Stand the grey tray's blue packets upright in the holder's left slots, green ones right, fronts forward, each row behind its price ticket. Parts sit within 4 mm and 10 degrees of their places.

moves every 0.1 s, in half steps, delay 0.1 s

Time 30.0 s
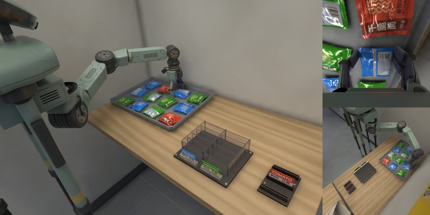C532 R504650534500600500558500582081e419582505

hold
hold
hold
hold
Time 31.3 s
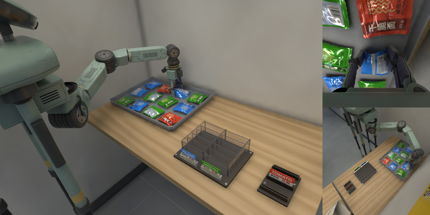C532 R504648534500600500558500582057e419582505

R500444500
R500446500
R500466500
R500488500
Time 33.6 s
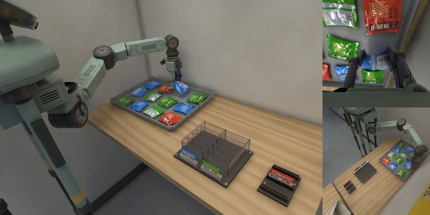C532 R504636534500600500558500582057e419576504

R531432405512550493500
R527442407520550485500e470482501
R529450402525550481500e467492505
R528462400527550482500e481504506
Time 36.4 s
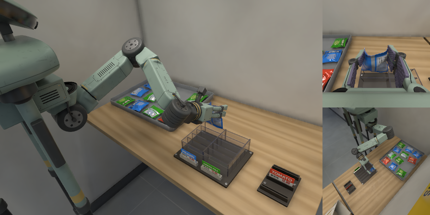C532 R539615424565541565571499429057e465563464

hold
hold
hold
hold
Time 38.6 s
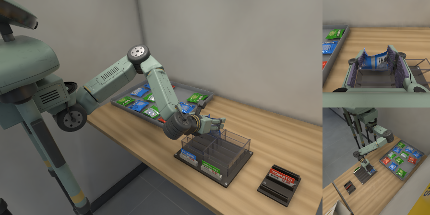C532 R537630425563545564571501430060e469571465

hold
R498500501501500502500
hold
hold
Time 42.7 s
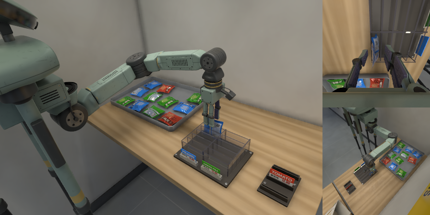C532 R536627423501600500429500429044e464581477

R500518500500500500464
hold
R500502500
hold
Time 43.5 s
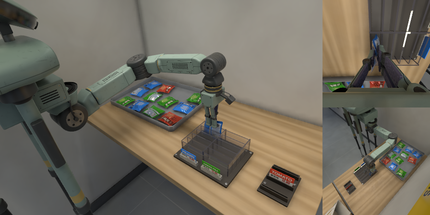C532 R536631423501600500429500429007e464583477

hold
hold
hold
hold
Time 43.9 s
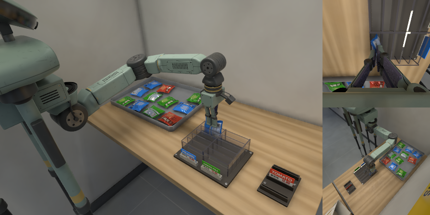C532 R536631423501600500429500429002e464583477

hold
hold
hold
R500494500
R500484500
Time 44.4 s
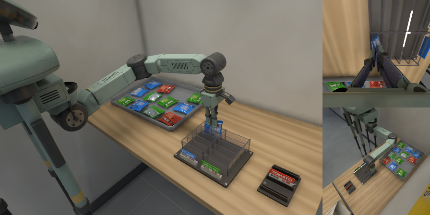C532 R536631423501600500429500429002e464583477

R500462500
R500442500
R500430500
R499434498500498500500
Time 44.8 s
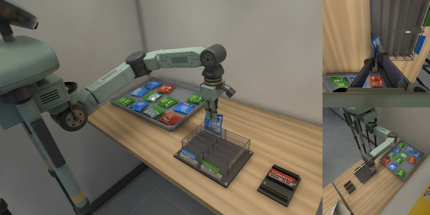C532 R536622424501600500430500429002e464580476

R500454500500490500500
R500476500500476500500
R501492502501450502500
R500498500501426502500
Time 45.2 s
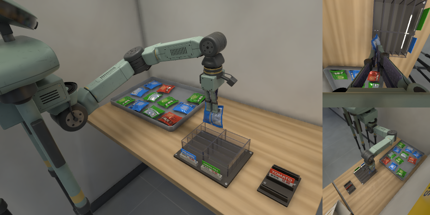C532 R536613423500600500444500417002e464574474

R500500500500410500500
R500500500502400499500
R500500500500396500500
R500500500500396500500
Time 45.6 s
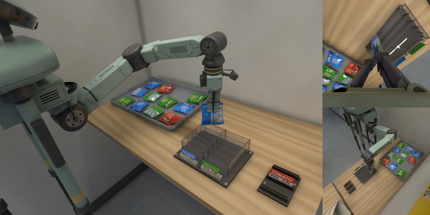C532 R536613423500600501501500400002e463571473

R500500500500396500500
R500500500500398500500
R500500500500396500500e493486499
R500500500500394500500
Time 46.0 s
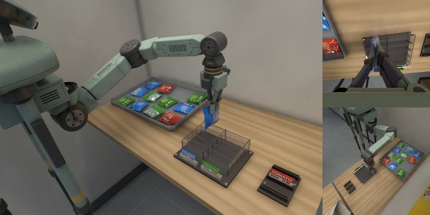C532 R536613423500600500569500428002e461566472

R500500500500396500500e499496498
R500500500500396500500e504502498
R500500500500398500500
R500500500501396502500
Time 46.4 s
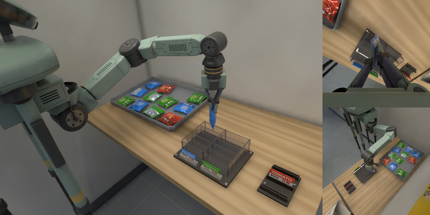C532 R536613423500600500600500494002e461565472

R500498500500402500500
R500498500500412500500
R500500500500428500500e497490497
R500500500500450500500
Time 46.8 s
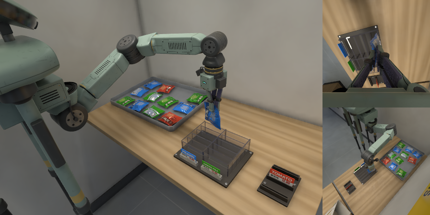C532 R536613423500600500578500562002e460561470

R500500500500474500500
R498500501500490500500
hold
R500500500
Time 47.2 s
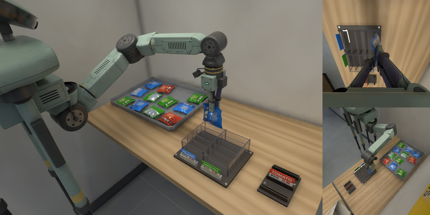C532 R536613423500600500570500571002e459560471

hold
hold
hold
hold
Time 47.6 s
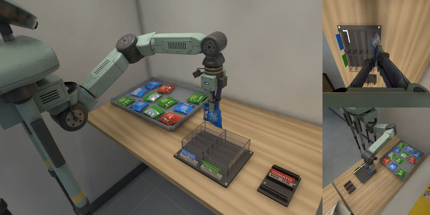C532 R536613423500600500571500571002e459560471

hold
hold
hold
hold
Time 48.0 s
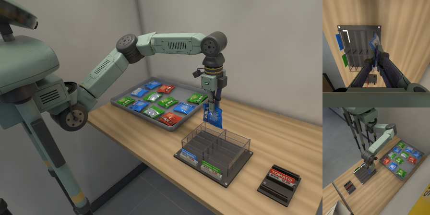C532 R536613423500600500571500571002e459560471

hold
hold
hold
hold
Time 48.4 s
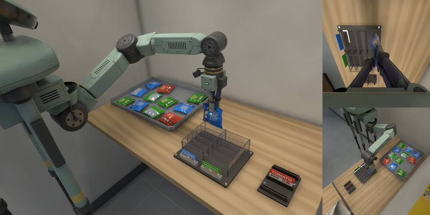C532 R536613423500600500571500571002e459560471

hold
hold
hold
R501502502509498501500
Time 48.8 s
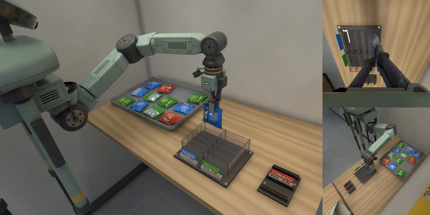C532 R536613423500600500571500571002e459560471

R499508503518498501500e507482475
R498522501514500503500e505482476
R500536500e503492490
R501548502499500503500e503506501
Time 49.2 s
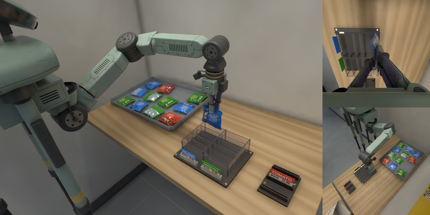C532 R536616424498600508570495571002e460558467

R500550500497500503500
R500548500495500504500
R503540503495500504500
R502532504
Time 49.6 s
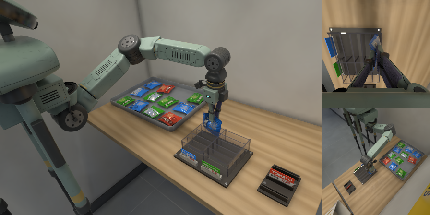C532 R536627424495600506570499571002e462562468

R501522502498500501500
hold
R500502500500500500517
hold
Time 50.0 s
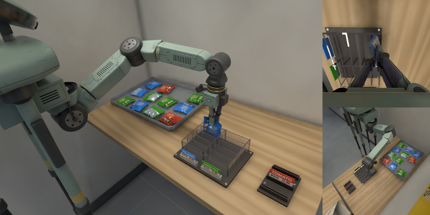C532 R536630424495600505570500571002e462563469

R500500500
hold
hold
hold
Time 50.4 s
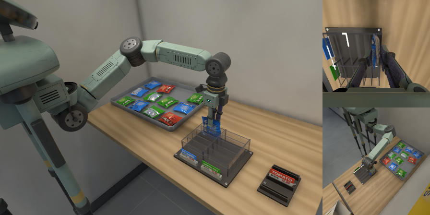C532 R536630424495600505570500571023e463563469

hold
hold
hold
hold
hold
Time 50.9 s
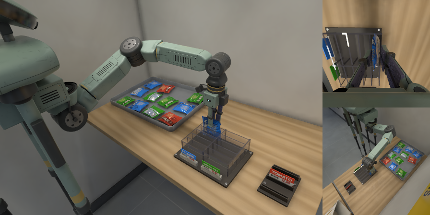C532 R536630424495600505570500571023e463563469

hold
hold
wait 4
R500500500500500500485
hold
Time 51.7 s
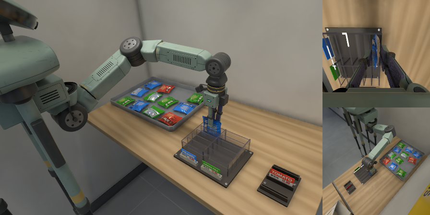C532 R536630424495600505570500571023e463563469

hold
hold
hold
hold
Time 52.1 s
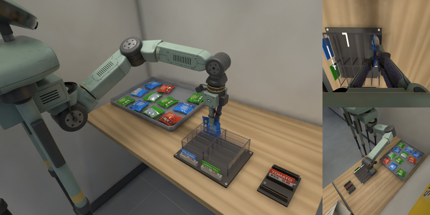C532 R536630424495600505570500571006e463563469

R500498500
R500494500
R502492499
R503494497
R505496496
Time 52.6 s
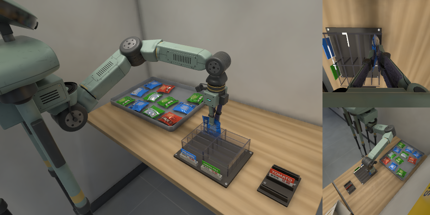C532 R536629424495600505570500571006e462563468

R505500496
R503504497
R501506497
R500504500
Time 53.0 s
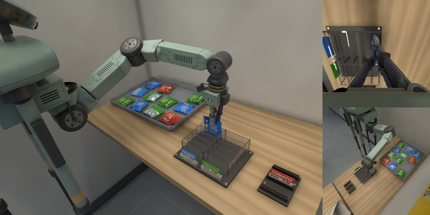C532 R537629423495600505570500571006e463563468

R500502500
R500502500500500500517
hold
hold
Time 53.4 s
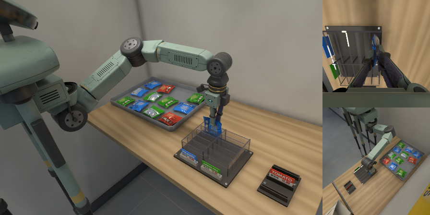C532 R537630423495600505570500571007e463563468

hold
hold
hold
hold
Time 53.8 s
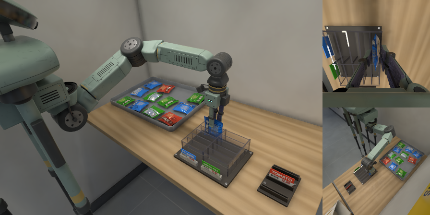C532 R537630423495600505570500571023e463563468

hold
R500482500
R500464500
R500454500
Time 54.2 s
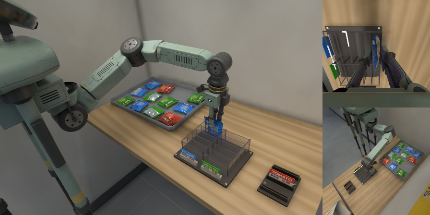C532 R537629423495600505570500571023e463563467

R495458504e495498504
R472468527498502501500e476504536
R447474550497508499540e449496560
R439484557496532500540
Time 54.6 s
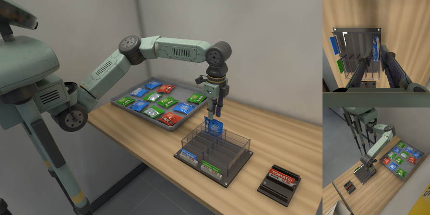C532 R535620425495600505571500571023e461561469

R446492548496558502540
R453500543497572503540e462530554
R453502543497576503540e468546554
R453504545495576504540e461544553
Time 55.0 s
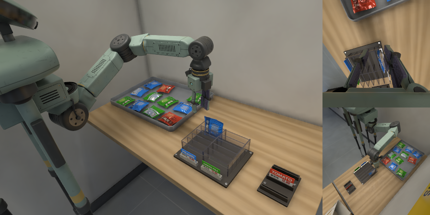C532 R522618437497600504594502535050e448566485

R453504543495574504538e458532545
R453504543496574502500e453520539
R453504543496574502500e447510534
R451504544496576502500
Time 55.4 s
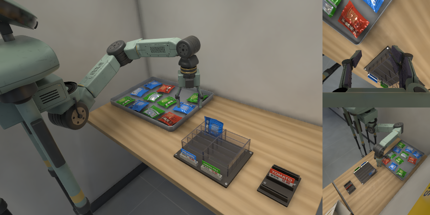C532 R514618445497600503599503489081e441570492

R451504544496576502500
R453506543499576503500
R453506543499576503500e449520527
R453506543498576501500e443512523
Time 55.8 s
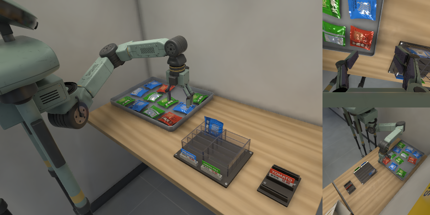C532 R504619454498600502579503438092e429574500

R453504543496574502500e434494518
R453504543498576501500e436502517
R455504542498574501500e437502515
R453506543498576501500e434502512
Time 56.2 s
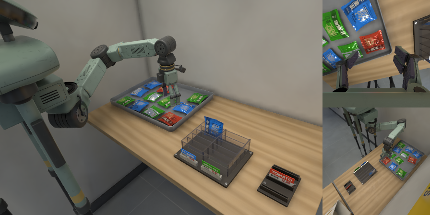C532 R494620464498600502535502406092e416575504

R453504545498574501500e435508511
R455506542498574501500e436502507
R455512542498576501500e438508506
R456522540498576501500e439510503
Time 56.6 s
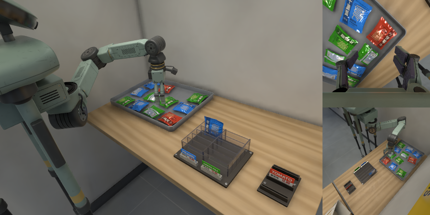C532 R484622473499600501481501402092e402577507

R460532536497574499500e441514503
R472548527499566498500
R484560515500554500500
R493568505500532500500
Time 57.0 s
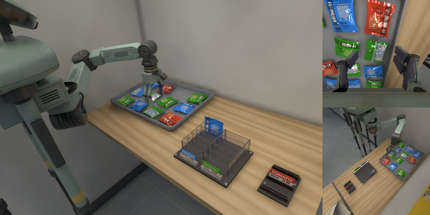C532 R476630481501600500431501427092e390583508

R498562501
R500538500
R500512500
hold
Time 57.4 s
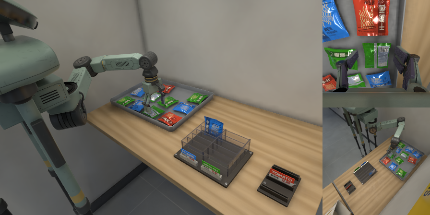C532 R475640481500600500425500434092e389588509

hold
R500516500
R500530500
R500532500
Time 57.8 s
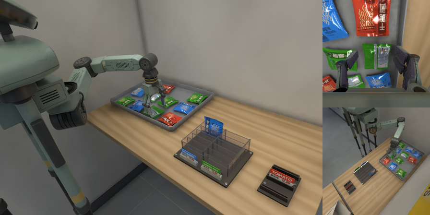C532 R475643481500600500425500434092e389588509

R500526500
R500522500
R500520500
R500518500
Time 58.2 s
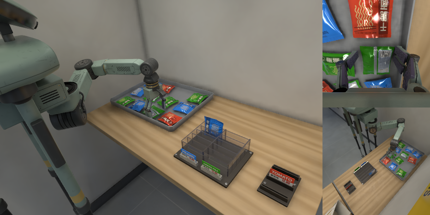C532 R475648481500600500425501434092e389591509

R500512500
hold
hold
R500500500501500502465
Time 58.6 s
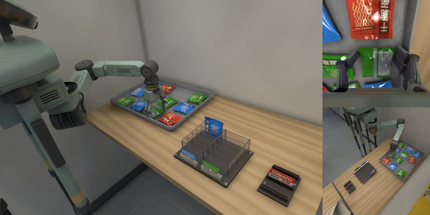C532 R475650481500600500425501434092e389592509

hold
hold
hold
hold
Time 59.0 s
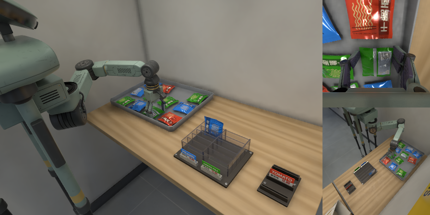C532 R475650481500600501425500434078e390592510

hold
hold
hold
hold
